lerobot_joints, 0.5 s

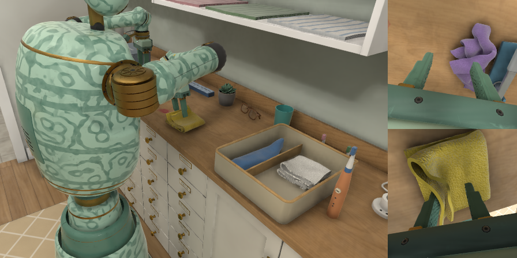R joints 105 -12 -110 82 -117 105 52, 415 62 46, 4 -29 -96, 9 -95 29, 40. L joints 97 78 -79 112 136 -122 71, 426 402 161, 0 -1 -100, 9 100 -1, 60. Torso joints 278. Base. Camera -200 -855 600, 52 70 -49, 81 -58 3
{"right_j1.pos": 105.1, "right_j2.pos": -11.7, "right_j3.pos": -109.9, "right_j4.pos": 81.5, "right_j5.pos": -116.7, "right_j6.pos": 105.0, "right_j7.pos": 52.5, "right_grip.pos": 36, "left_j1.pos": 97.5, "left_j2.pos": 78.1, "left_j3.pos": -78.5, "left_j4.pos": 112.2, "left_j5.pos": 135.6, "left_j6.pos": -121.8, "left_j7.pos": 71.3, "left_grip.pos": 54, "t1.pos": 278.0, "forward.pos": 0.0, "left.pos": 0.0, "turn_left.pos": 0.0}

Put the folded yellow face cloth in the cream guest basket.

{"right_j1.pos": 108.0, "right_j2.pos": -12.9, "right_j3.pos": -108.3, "right_j4.pos": 80.3, "right_j5.pos": -114.8, "right_j6.pos": 107.3, "right_j7.pos": 50.5, "right_grip.pos": 39, "left_j1.pos": 97.5, "left_j2.pos": 78.1, "left_j3.pos": -78.5, "left_j4.pos": 112.1, "left_j5.pos": 135.6, "left_j6.pos": -121.8, "left_j7.pos": 71.3, "left_grip.pos": 54, "t1.pos": 278.0, "forward.pos": 0.0, "left.pos": 0.0, "turn_left.pos": 0.0}
